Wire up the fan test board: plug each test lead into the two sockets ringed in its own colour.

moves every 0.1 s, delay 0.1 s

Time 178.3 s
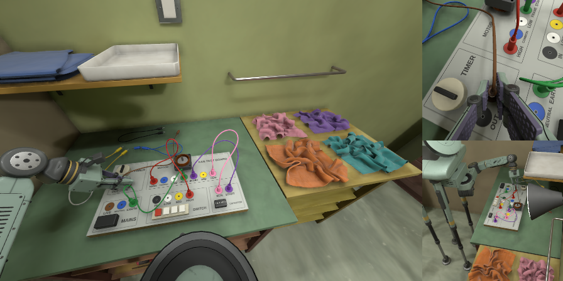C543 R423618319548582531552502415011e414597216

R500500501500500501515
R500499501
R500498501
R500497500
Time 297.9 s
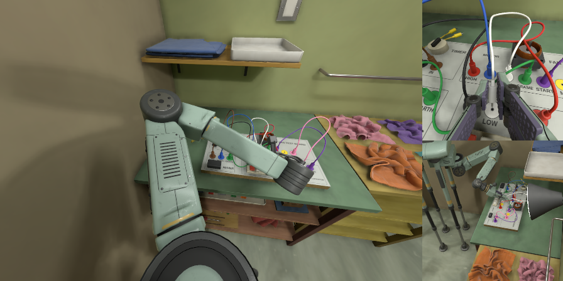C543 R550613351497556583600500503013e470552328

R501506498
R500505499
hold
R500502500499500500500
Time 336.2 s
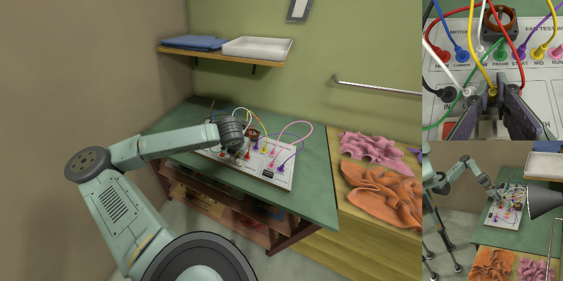C543 R533617358530582549586499450012e428579305

R500513500
R500514500499500501500
R500501500499500501500
hold
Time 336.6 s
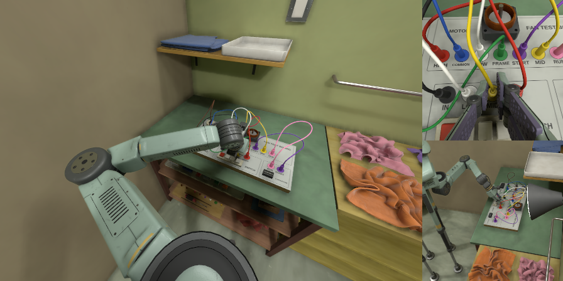C543 R533618359530581550586499450012e428580305

hold
hold
hold
hold
R499498499500500500514
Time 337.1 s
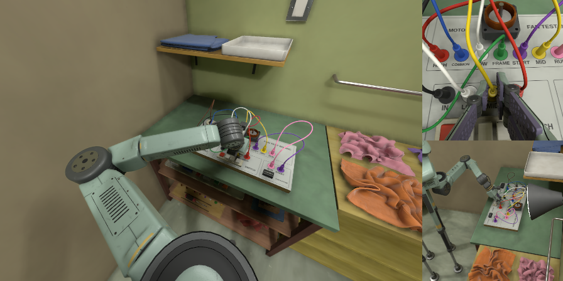C543 R533618358530582549586499450012e428579304

hold
hold
R500500500499500501500
hold
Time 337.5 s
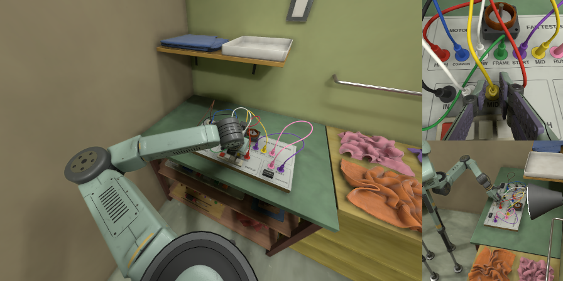C543 R532618358530582549586499450026e428579304

hold
hold
R500499500
R499497499
R498493496501500500500
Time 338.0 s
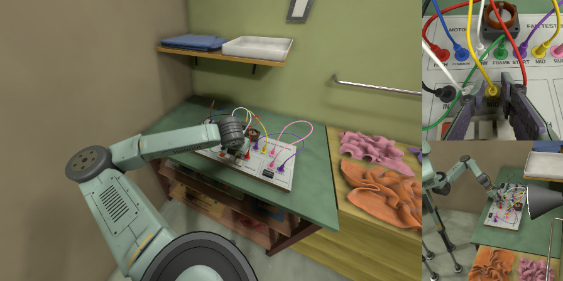C543 R532618358529582549586499450026e428579305

R495488492501500501500
R492480487
R490472483499500501500
R487464480496499502500
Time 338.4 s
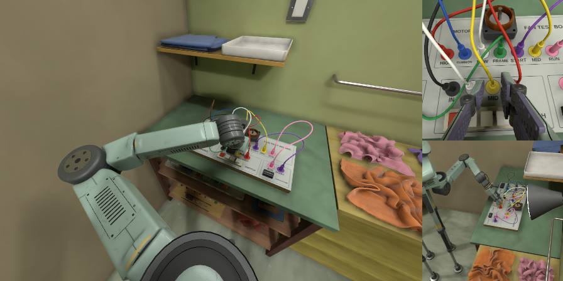C543 R530611354528582549586500450026e426574301

R481460478492497504500
R468462477488493506500
R454470477486491507500
R444482482488490506500
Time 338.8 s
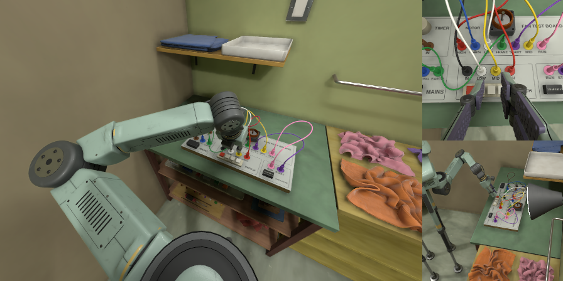C543 R522597346522588542589500454026e424565297

R437490487489489504500
R436497488490488503500e479509459
R437501487491488503500e481511458
R443505487492489503500e485505458
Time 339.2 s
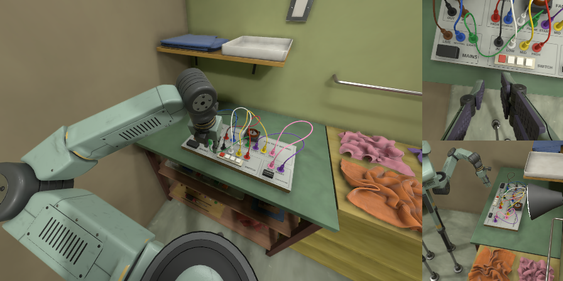C543 R495592339510595530595499470026e414566276

R448506488493490503500e489492454
R457506490494491502500e493492462
R467506492496493501500e496500474
R476506495497495501500e497503483
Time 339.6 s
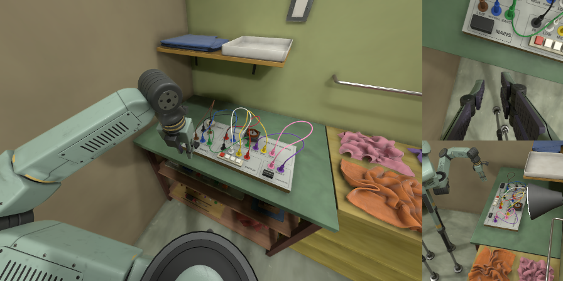C543 R476594334505597523598500482026e411564263

R484504497498497501500e498502489
R493501498
hold
R500500500
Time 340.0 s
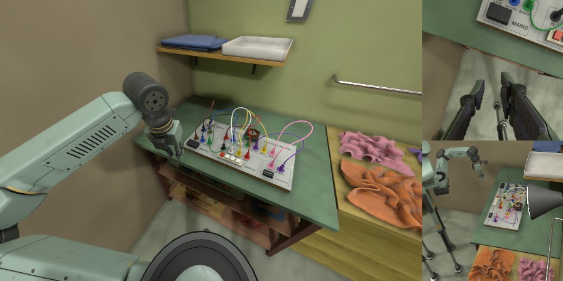C543 R469595333503598520599500486026e410565258

hold
hold
hold
hold
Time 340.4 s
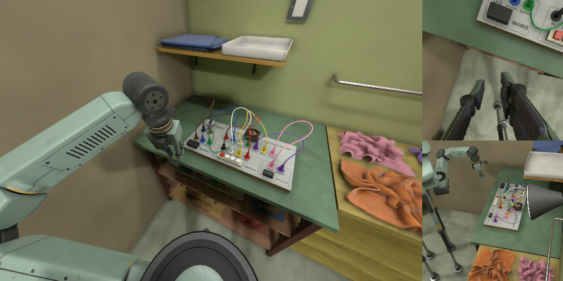C543 R469595333503598520599500486026e410565258

hold
hold
hold
hold
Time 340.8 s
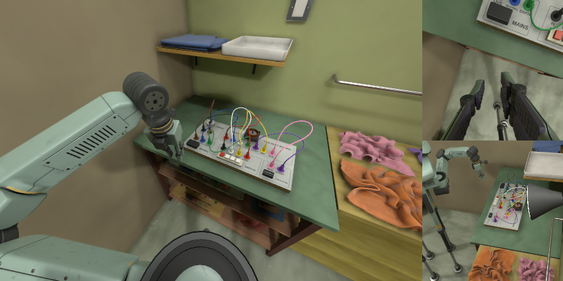C543 R469595333503598520599500486026e410565258

done
